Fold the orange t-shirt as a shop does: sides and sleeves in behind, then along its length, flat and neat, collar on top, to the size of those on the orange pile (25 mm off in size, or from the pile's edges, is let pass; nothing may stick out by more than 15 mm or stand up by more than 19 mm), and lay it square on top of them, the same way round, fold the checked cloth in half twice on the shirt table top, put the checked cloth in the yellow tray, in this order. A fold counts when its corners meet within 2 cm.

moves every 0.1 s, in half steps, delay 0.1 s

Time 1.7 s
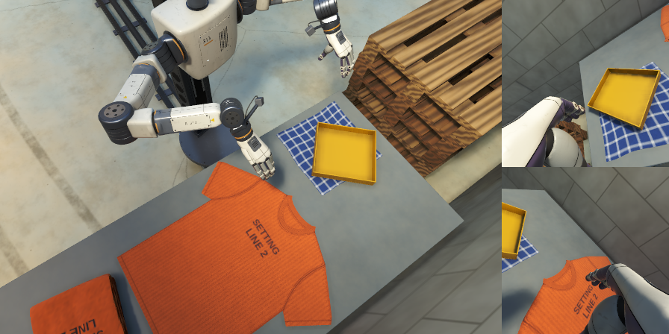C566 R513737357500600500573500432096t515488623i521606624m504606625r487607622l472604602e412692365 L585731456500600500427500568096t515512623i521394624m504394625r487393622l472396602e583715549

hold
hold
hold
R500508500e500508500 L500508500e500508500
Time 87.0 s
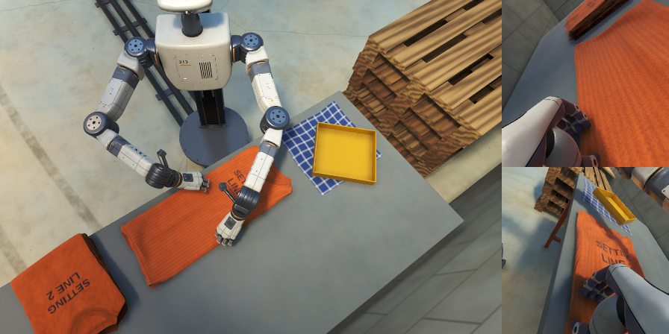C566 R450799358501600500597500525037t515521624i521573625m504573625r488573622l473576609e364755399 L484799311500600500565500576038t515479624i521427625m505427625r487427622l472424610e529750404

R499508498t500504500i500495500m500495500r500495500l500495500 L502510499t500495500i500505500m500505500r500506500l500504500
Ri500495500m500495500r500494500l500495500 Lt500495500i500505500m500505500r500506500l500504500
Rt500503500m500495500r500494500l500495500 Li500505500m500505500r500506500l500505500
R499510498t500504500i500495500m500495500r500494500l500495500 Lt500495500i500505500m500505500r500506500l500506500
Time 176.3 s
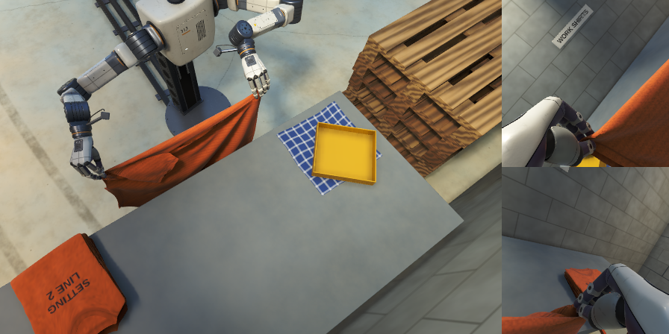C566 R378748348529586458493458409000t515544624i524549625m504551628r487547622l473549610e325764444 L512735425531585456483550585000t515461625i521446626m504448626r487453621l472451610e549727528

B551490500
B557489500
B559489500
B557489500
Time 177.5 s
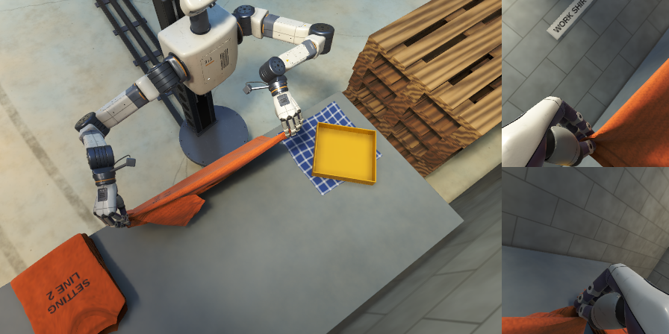C566 R405748307528587459493459409000t515544624i524549625m504551628r487547622l473549610e351763404 L539735385530585456483550585000t515461625i521446626m504448626r487453621l472451610e575727488

hold
hold
hold
hold
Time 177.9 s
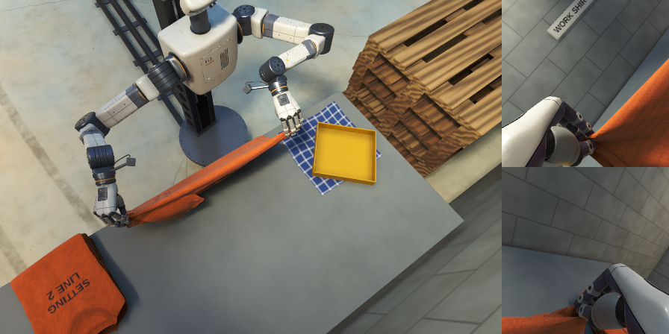C566 R405748307528587459493459409000t515544624i524549625m504551628r487547622l473549610e351763405 L540736385530585456483550585000t515461625i521446626m504448626r487453621l472451610e575727488

hold
hold
hold
hold
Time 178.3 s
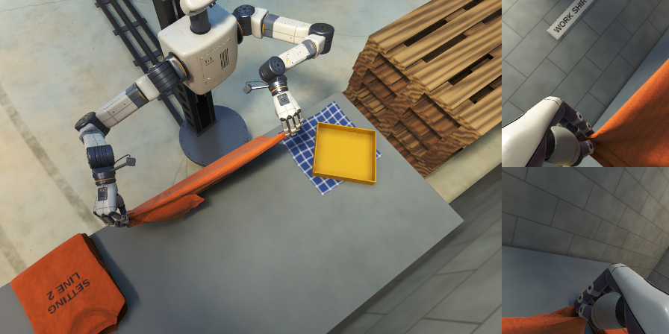C566 R405748307528587459493459409000t515544624i524549625m504551628r487547622l473549610e351763404 L540736385530585456483550585000t515461625i521446626m504448626r487453621l472451610e575727488

hold
L500500500
hold
hold
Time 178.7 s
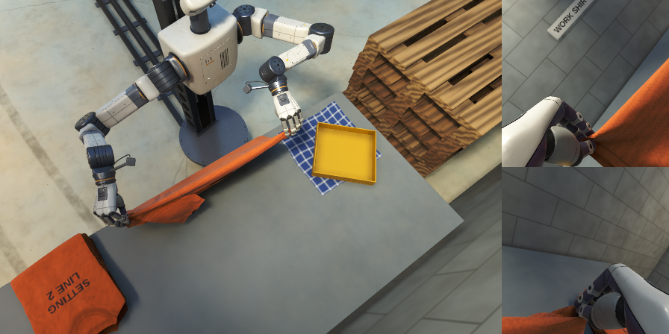C566 R405748307528587459493459409000t515544624i524549625m504551628r487547622l473549610e351763404 L540736385530585456483550585000t515461625i521446626m504448626r487453621l472451610e575727488

hold
hold
hold
hold
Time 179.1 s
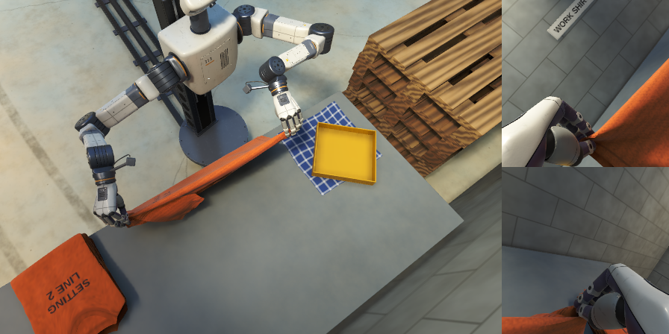C566 R405748307528587459493459409000t515544624i524549625m504551628r487547622l473549610e351763404 L540736385530585456483550585000t515461625i521446626m504448626r487453621l472451610e575727488

hold
hold
hold
hold
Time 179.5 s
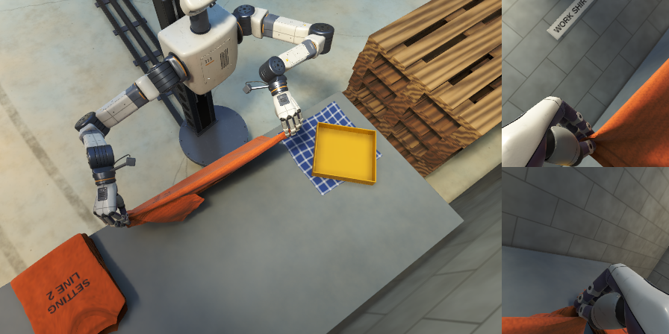C566 R405748307528587459493459409000t515544624i524549625m504551628r487547622l473549610e351763404 L540736385530585456483550585000t515461625i521446626m504448626r487453621l472451610e575727488

hold
hold
hold
hold
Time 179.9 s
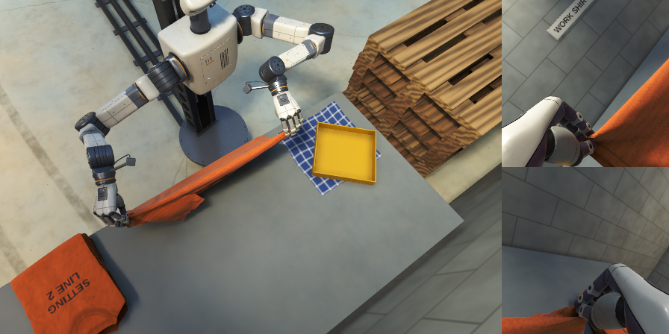C566 R405748307528587459493459409000t515544624i524549625m504551628r487547622l473549610e351763404 L540736385530585456483550585000t515461625i521446626m504448626r487453621l472451610e575727488

hold
hold
hold
hold
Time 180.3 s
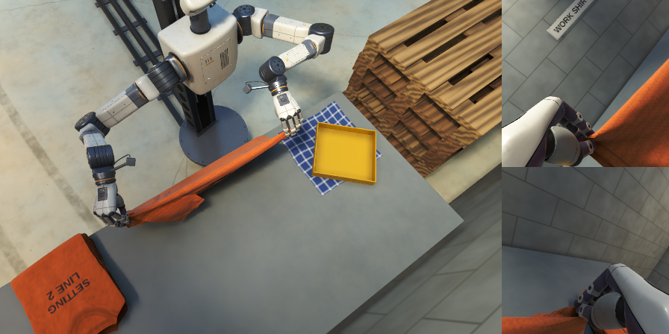C566 R405748307528587459493459409000t515544624i524549625m504551628r487547622l473549610e351763404 L540736385530585456483550585000t515461625i521446626m504448626r487453621l472451610e575727488

hold
hold
R502504496 L504506495
R507510491 L507514489
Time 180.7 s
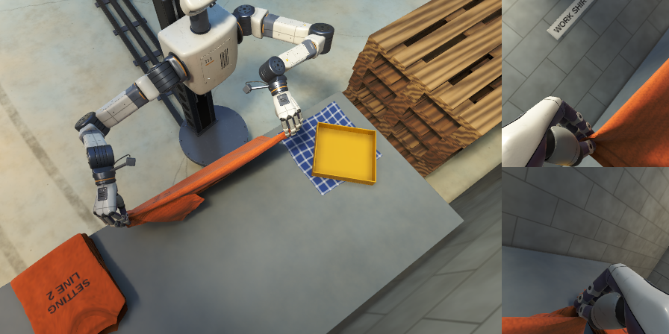C566 R405748307528587459493459409000t515544624i524549625m504551628r487547622l473549610e351763404 L540736385530585456483550585000t515461625i521446626m504448626r487453621l472451610e575727488

R511518484 L514524480
R516524479 L518530475
R519530473 L523538468
R523534468 L526544461
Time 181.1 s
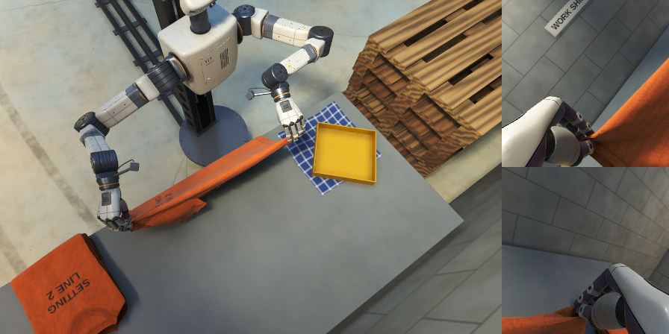C566 R408752304528587459493459409000t515544624i524549625m504551628r487547622l473549610e351762404 L543741381530585457483550585000t515461625i521446626m504448626r487453621l472451610e575730487

R524538465 L528550460
R525540464 L529550459
R524538465e509490483 L529548459e496524489
R523536468e506496490 L528548460e493522488
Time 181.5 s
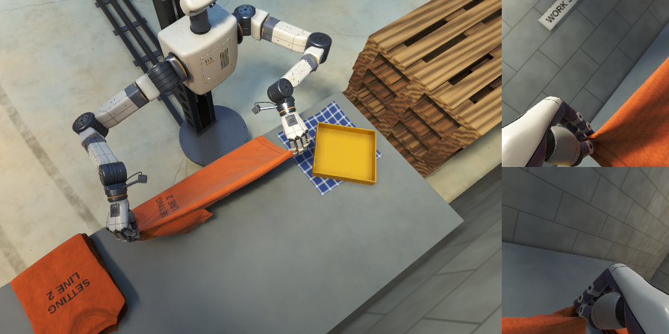C566 R412760297528587459493460409000t515544624i524549625m504551628r487547622l473549610e352759401 L548751373530585457483550585000t515461625i521446626m504448626r487453621l472451610e574736484

R522536466 L528548460e494524485
R524538465 L528548460
R525538464 L529548459
R525538467 L528548458
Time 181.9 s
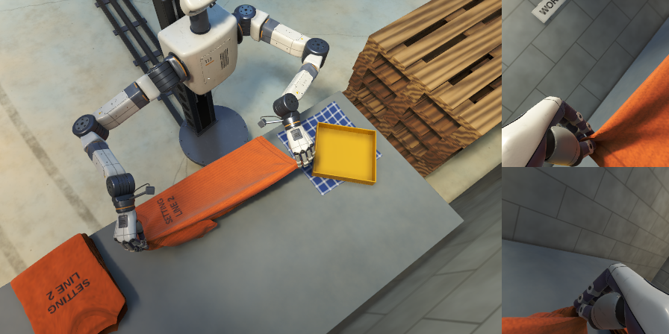C566 R417767290528587459493459409000t515544624i524549625m504551628r487547622l473549610e355756397 L554760364530585457483550585000t515461625i521446626m504448626r487453621l472451610e572741481

R524538465e514456473 L529550459
R524538465e518452471 L528548460
R525538464e523456468 L529548459
R525536464e529464467 L528546458
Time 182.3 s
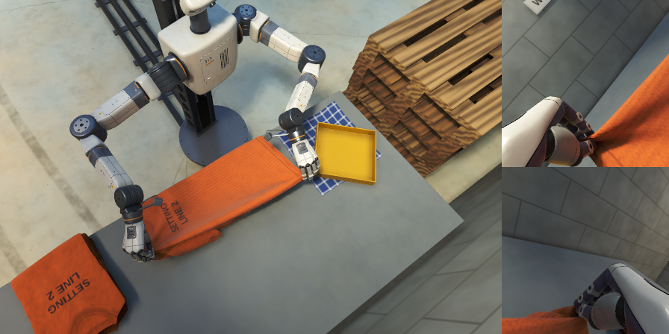C566 R422775283528587459493459409000t515544624i524549625m504551628r487547622l473549610e358748391 L560770356530585457483549585000t515461625i521446626m504448626r487453621l472451610e569746477

R526536461 L528548458
R526536461 L528546458
R527536463 L529548459
R527538463 L531546458
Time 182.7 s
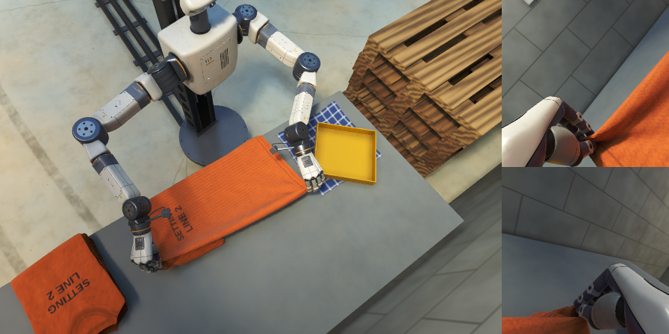C566 R428783275528587459493459409000t515544624i524549625m504551628r487547622l473549610e365740384 L566780347530585457483550585000t515461625i521446626m504448626r487453621l472451610e564751472

R526536461 L531546458
R525538460e547502465 L528546458
R524532465 L524540462e454506462
R520528472e537510476 L521532469
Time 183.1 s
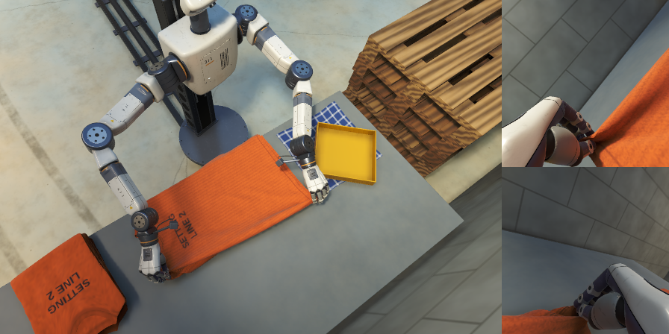C566 R433790268528587459493459409000t515544624i524549625m504551628r487547622l473549610e375736376 L572790339530585457483549585000t515461625i521446626m504448626r487453621l472451610e557754464

R516514476 L516522476
R510514485 L512518486
R504506491 L507508491
hold
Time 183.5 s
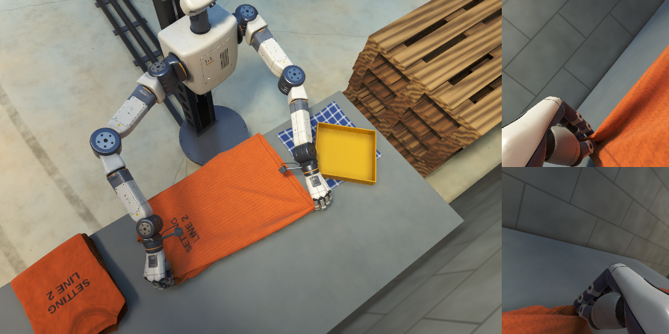C566 R436794263528587459493459409000t515544624i524549625m504551628r487547622l473549610e381738372 L575794335530585457483550585000t515461625i521446626m504448626r487453621l472451610e549755458

hold
hold
R500500500
hold
L499502498
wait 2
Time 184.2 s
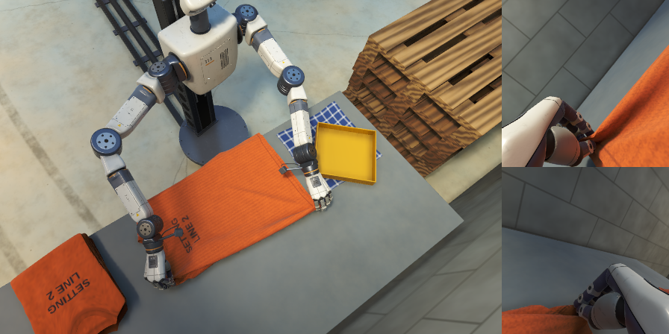C566 R436794263528587459493459409000t515544624i524549625m504551628r487547622l473549610e382738372 L575794334530585456483550585000t515461625i521446626m504448626r487453621l472451610e548755458

L502500499
hold
hold
Rt501514494i496490496m501492495r500501500l499501500 Lt501482493i499511496r500499500
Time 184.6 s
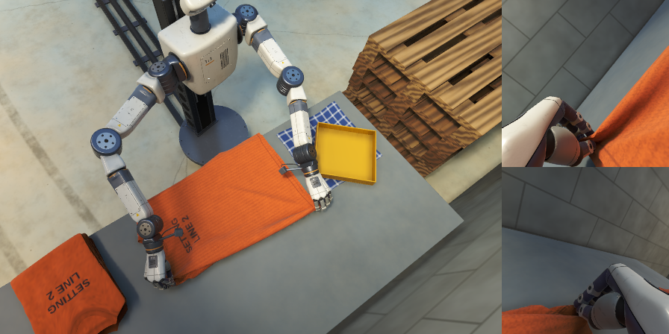C566 R436794263528587459493459409000t515544624i524549625m504551628r487547622l473549610e382738372 L575794334530585456483550585000t515461625i521446626m504448626r487453621l472451610e547755457

Rt501503497i497499499m500501497r500508501l499505500 Lt501492497i499502498m500498499r499492501l499493501
Rt500487501i499512501m500512500r499516501l498519501 Lt500508499i499490499m500489499r499480502l499482501
Rt500480501i501521501m500523501r500525501l499521501 Lt500517500i499485500m500483500r499479500l500479500
Rt502480501i501520500m500518500r500518500l501518500 L500500500t500519500i500483500m500483500r501486500l501485499
Ri499514499m500511498r501510499 Lt499513500i500490500m500490500r501492499l501494499
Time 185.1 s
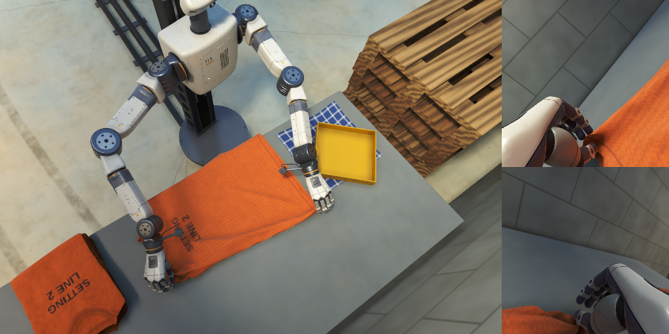C566 R436794263528587459493459409018t515531625i522562626m504566627r487566623l471567611e382738372 L575794334530585456483550585020t515470624i521435626m504435625r486434622l471433610e547755457

Rl501505499 Lt500504500m500496500r501495500l501495499
hold
Rl500501499
hold
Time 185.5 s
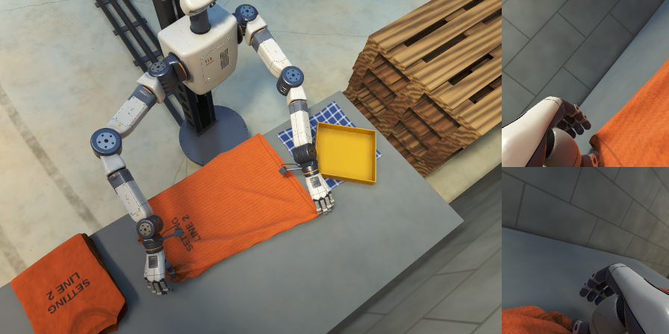C566 R436794263528587459493459409034t515522624i521571625m504572625r488572622l472574609e382738372 L575794334530585456483550585034t515478624i521428625m504428625r488428622l472426609e547755457

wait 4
R497488499 L501488502
R493474500 L501474506
R486460504 L498458513501500502500
R482448508501498502500 L493448520
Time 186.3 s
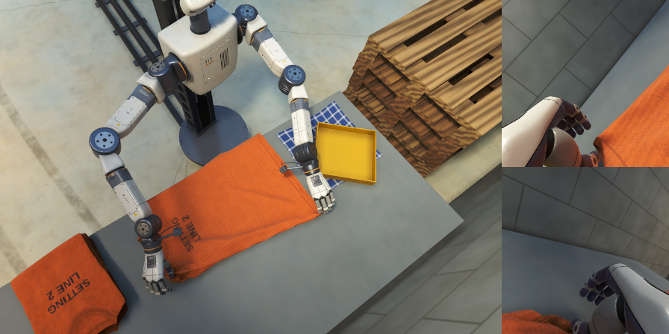C566 R435791263528587459493459409034t515522624i521571625m504572625r488572622l472573609e381737372 L575791335530585457483550585034t515478624i521428625m504428625r488428622l472426609e549754458

R473440518505496504500 L484440535505498504500
R468438528506494506500 L474440550509496507500e556464544
R463452540508490509500 L462450562511494510500e552464541
R463468547511488510500 L452466568513492511500e544472544
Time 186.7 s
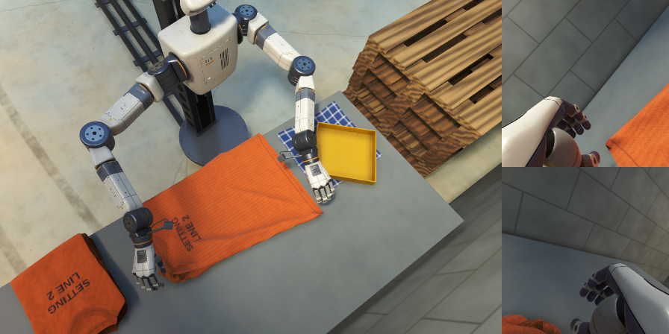C566 R430779268527589462497462408034t515522624i521571625m504572625r488572622l472574609e374736377 L571779343528587460479546586034t515478624i521428625m504428625r488428622l472426609e558749465

R463484552512486512500 L447484571514492512500e537484539
R465494551513486513500 L446492569515492514500e529488534
R466498553513486513500 L445498572515492514500e524488525
R467498554514486512500e469526530 L443498573517492513500e522488522
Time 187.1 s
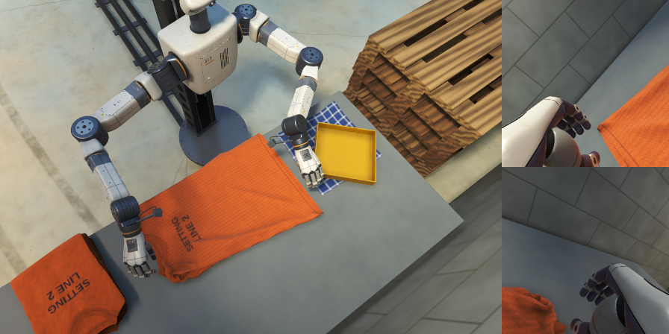C566 R422776278522594472509470405034t515522624i521571625m504572625r488572622l472574609e365739384 L560776358522593470471536589034t515478624i521428625m504428625r488428622l472426609e566745473

R467498554514486512500 L443500573517492513500e517486520
R466498553513486513500 L444496570515492514500
R466500553513488513500 L445500572515490514500
R466498553513488513500 L444498570517490513500
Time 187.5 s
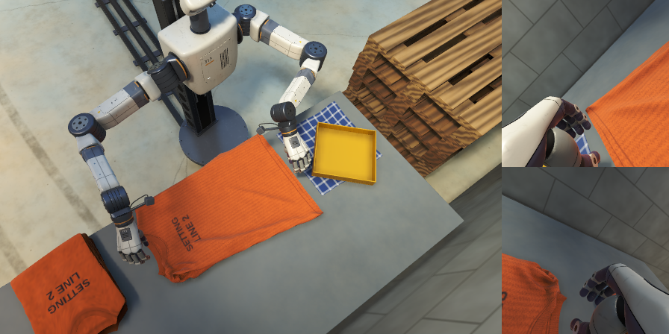C566 R415776290515597482521479404034t515522624i521571625m504572625r488572622l472574609e358744390 L548776373515597480463524590034t515478624i521428625m504428625r488428622l472426609e570742478

R467498554514486512500 L444498570517492513500
R467500554514486512500 L444500570517492513500e507488508
R467504554512488512500 L444504570514492512500
R469510553511488510500 L444512570514492512500
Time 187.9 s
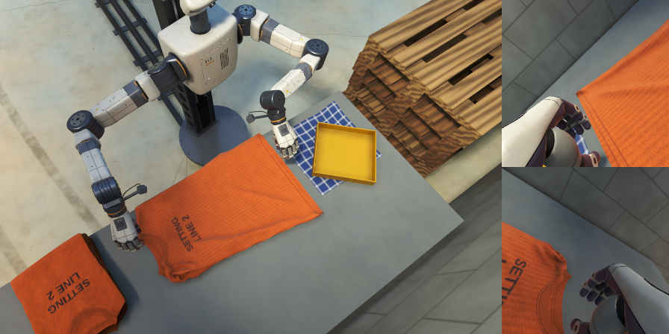C566 R407776301507599492531490405034t515522624i521571625m504572625r488572622l472574609e354748396 L536775388507599491456511589034t515478624i521428625m504428625r488428622l472426609e572741481

R470522555511490510500e482522532 L443522569513494511500
R472530554510492508500e480524537 L447532564512494509500
R476536546506494506500e484528535 L454536553509496507500
R480536537e486522531 L464536542505498504500
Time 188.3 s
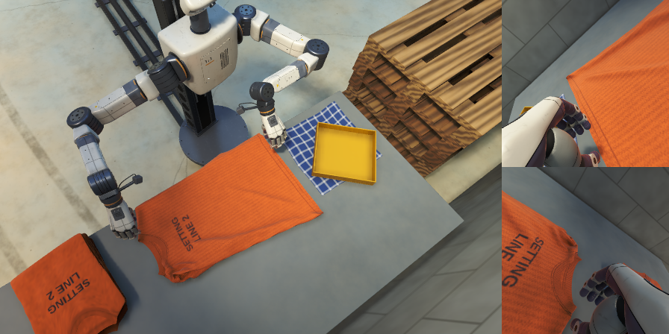C566 R401780313501600498537498407034t515522624i521571625m504572625r488572622l472574609e350753403 L525780401501600499451502587034t515478624i521428625m504428625r488428622l472426609e573742482

R488532528503498501500 L473532530
R492526518 L482526520
R496516509 L490516511
hold
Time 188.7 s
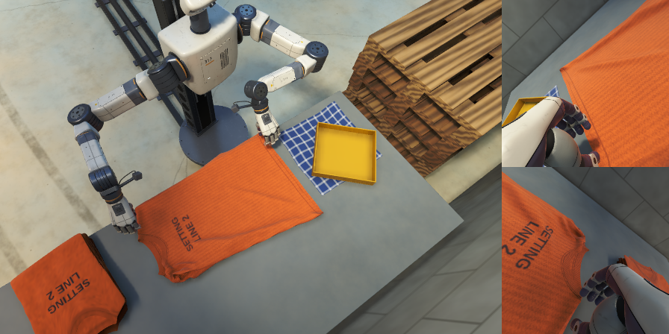C566 R399787318500600500538499408034t515522624i521571625m504572625r488572622l472574609e347756408 L520786407500600500451500587034t515478624i521428625m504428625r488428622l472426609e573746482

hold
hold
R501506502 L501506497
R501516502 L501516495
R500526504501498502500 L503528494500498500500
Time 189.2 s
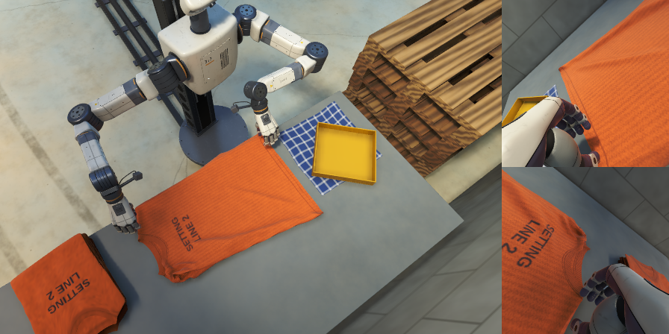C566 R399788318501600500538500408034t515522624i521571625m504572625r488572622l472574609e347756409 L520787407500600500451500587034t515478624i521428625m504428625r488428622l472426609e573747482

R501532506 L505534492500496500500
R501534506500496500500 L504536491500496500500
R501534506 L502536492500496500500
R500528504500498500500 L502530492
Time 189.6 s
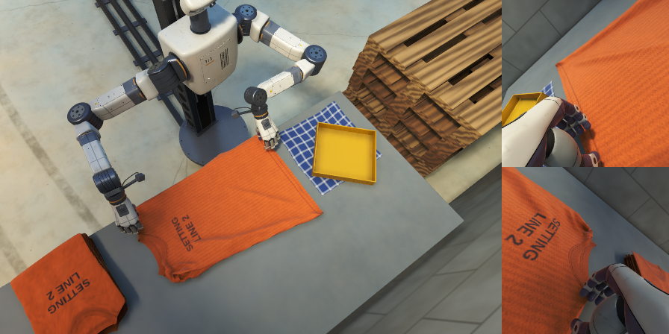C566 R399794319500600500540500409034t515522624i521571625m504572625r488572622l472574609e346757410 L521794405500600500449500586034t515478624i521428625m504428625r488428622l472426609e572750482

R500522504e499506505 L502522496500498500500
R501510502e501508502 L503512498
L502504499
hold
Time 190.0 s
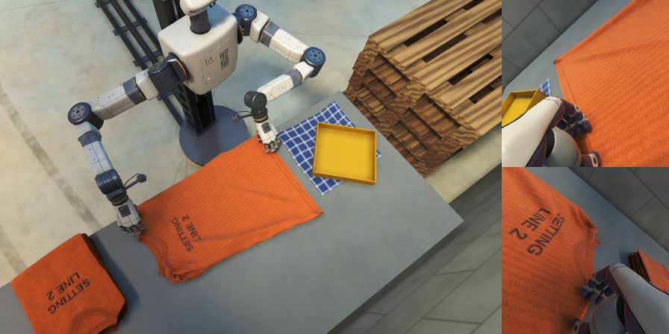C566 R399798320500600500541500409034t515522624i521571625m504572625r488572622l472574609e346758411 L521798405500600500448500585034t515478624i521428625m504428625r488428622l472426609e571753481

hold
R500502500 L500500500
R500504500 L500504500
R500506500 L500506500
R500508500 L500508500
R500508500 L500508500
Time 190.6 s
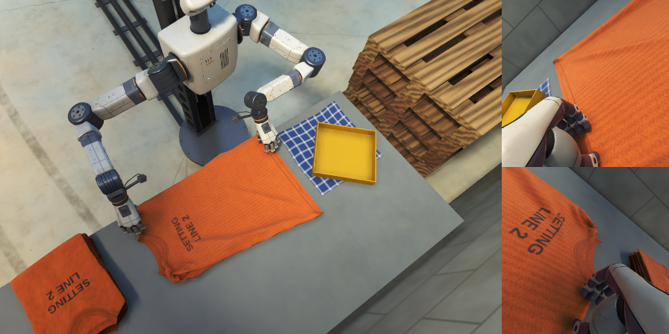C566 R399798320500600500541500409034t515522624i521571625m504572625r488572622l472574609e346758412 L521798405500600500448500585034t515478624i521428625m504428625r488428622l472426609e571754481

R500508500 L500508500
hold
hold
L500504500
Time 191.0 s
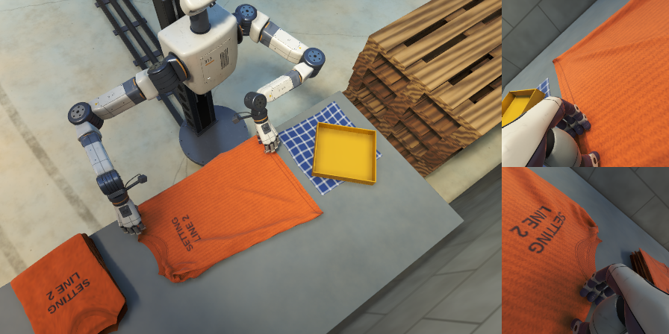C566 R399799320500600500541500409034t515522624i521571625m504572625r488572622l472574609e346758412 L521799404500600500448500585034t515478624i521429625m504428625r488428622l472426609e571754482

R499504498 L500506500
R499506498
R500506500t499501500 L500508500t499500500i501500500
R500508500m500500501
Lm501500500
Rm500499501 Li500500501
Lm501501501
Ri501500500
Lm500500501
Rt500505500i500496500m500494500r500494500l500494500 Lt500495500i500507500m499505500r500506500l500505500
Lm499506500
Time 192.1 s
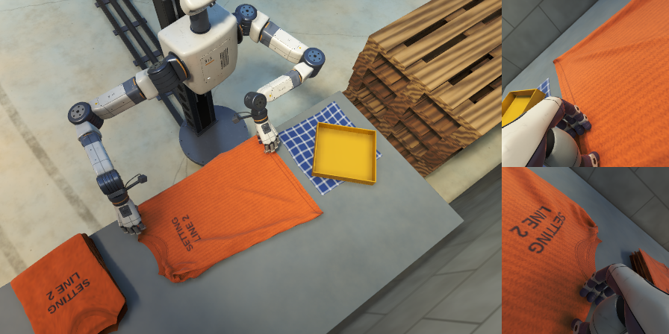C566 R399799320500600500541500409033t515522624i521571625m504571625r488572622l472574609e346758412 L521799404500600499448501585034t515478624i521429626m505429626r488428622l472426609e571754482

Ri500496500r500494500 L498508501i500507499r500506500l500505500
Rt500504500i500496500m500495500r500494500l500495500 Lt500496500i500508499m500505500r500506499l500505500
Rt500504500i500496500m500495500r500494500l500495500 Lt500496500m500505500r500506500l500505500
Rt500504500i500496500m500495500r500494500l500495500 Lt500496500m500505500r500506500l500505500
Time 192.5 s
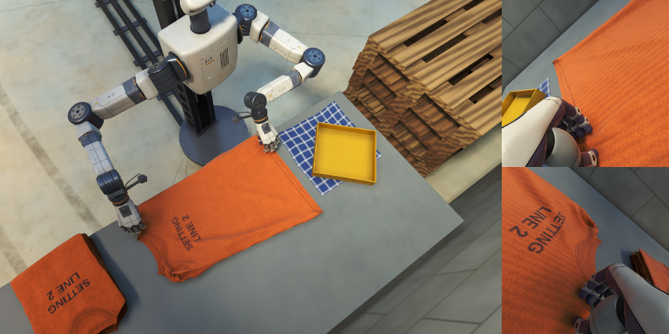C566 R399799320500600500541500409024t515526624i521566625m504565625r488565622l472567609e346758412 L521799405500600499448501585022t515473624i521437625m504436625r488435622l472432609e571754482

Rt500505500i500496500m500495500r500494499l500495500 Lt500495500i500505500m500505500r500505500l500505500
R499506498t500505500i500496500m500495500r500494499l500495500 Lt500495500m500505500r500506500l500505500
Rt500505500i500496500m500495500r500494500l500495500 Lt500495500i500504500m500505500r500506500l500505500
R499508498t500505500i500496500m500495500r500495500l501495500 Lt500495500i500505500m500505500r500505500l500505500
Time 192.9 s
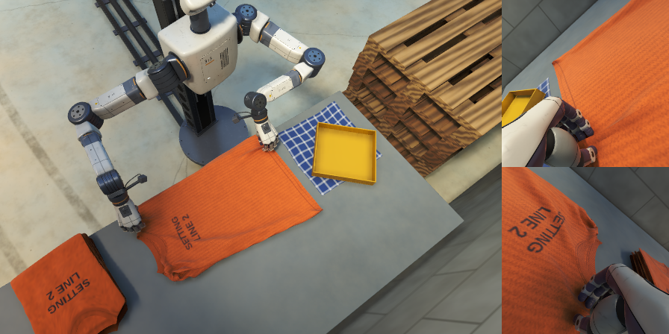C566 R399799320500600500541500409015t515530625i521561625m504559625r488557621l472561609e346758412 L521799405500600499448500585011t515468624i521443625m504442625r488442622l472438609e571754482

Rt500506500i500496500m500495500r500495500l501495500 Lt500495500i500505500m500505500r500506500l500505500
Rt500506500i500496500m500495500r500495500l500495500 Lt500495500i500505500m500505500r500506500l500505500
Rt500506500i500495500m500494500r500495500l500495500 Lt500494500i500506499m500505500r500506500l501505500
Rt500507499i500495500m500494499r500496500l500495500 Lt500493500i500506499m500506500l501505500
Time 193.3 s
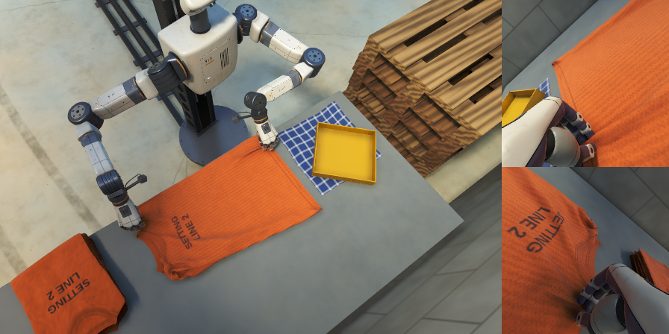C566 R399799320500600500541500409005t515535625i521557625m504553626r487551622l473554609e346758412 L521799405500600499448500585003t515465625i521447626m504447625r487449622l472444609e571754482

Rt500508499i500495500m500494499 Lt500495499i499503499m500502500l501505500
Rt500503499i500494499 L500508500t501489497i499506498m501503498
R500502500500500500500i500493499m501498499l500499500 L500502500t502482494i498509496m501505497l500502500
R497492499497500499500t501509498i500496499m501497499 L500490500499500498500t502477492i499513495m501507497
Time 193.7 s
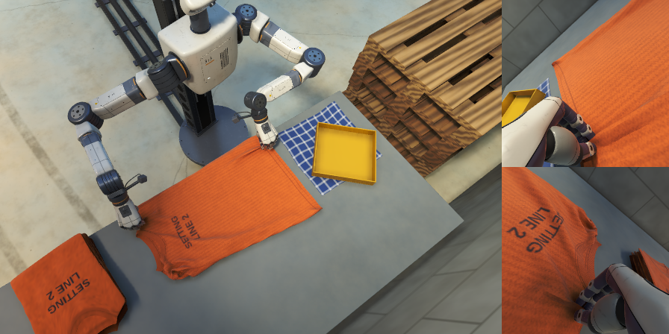C566 R399799320500600500541500409001t515535626i521553626m503550626r487547622l472550609e346758411 L521799405500600500448500585001t515464626i521448626m504449626r487453622l473450609e571754482

R497474499495502496500t501516496i499495498m501495498 L502474499495500496500t502477491
R497458499492504495500t502522493i499493497m500494497 L501458502494500494500
R498444501491504493500t502525491i499491496m500492496 L500444504491500493500
R498436501491504493500t502525491m501491496e500510507 L499438503491500493500m500507497
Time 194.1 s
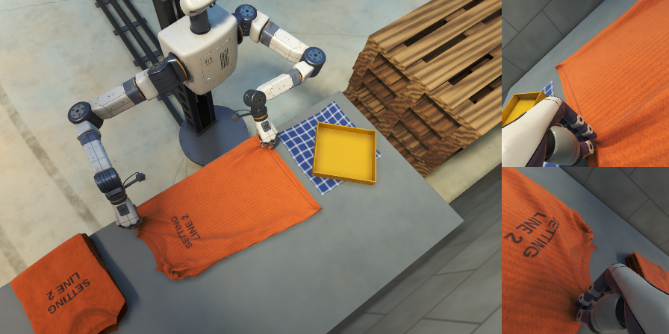C566 R399795320502600497540496408000t515535626i521550625m504550627r487547622l472549609e345758413 L521795405502600497448503585000t515462625i523449626m504450626r487453622l472451609e571752481

R497440499491504493500t502526491i499491496 L501440502491500493500t502479492
R497448499491504493500 L501448502492500495500
R498462501495504496500 L501462502495500496500
R498472501496504498500 L500472500496500498500e503480501
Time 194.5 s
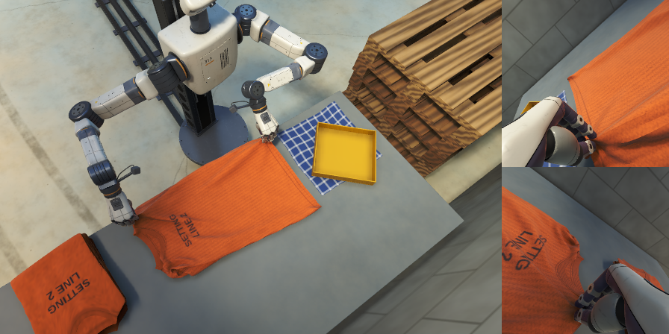C566 R398783319506599491537489408000t515536626i522549625m504549627r487547622l472549609e345760414 L522783405507599491448511585000t515461625i524449626m504451626r487453622l472451609e572746481

R499484498 L500486500
hold
R500500500
L500500500
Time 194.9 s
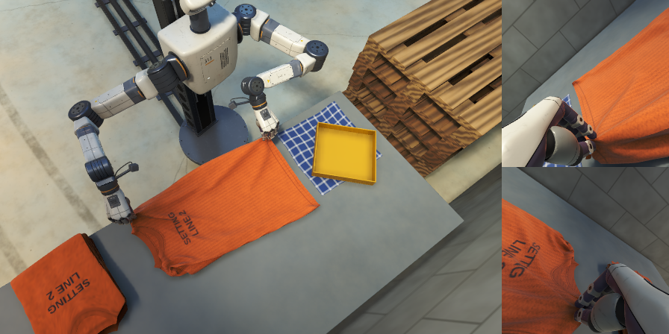C566 R398779319507599489535487407000t515536626i522549625m504550627r487547622l472549609e345759414 L522779405508599490448513585000t515461625i524449626m504451626r487453622l472451609e572744481

hold
hold
hold
hold
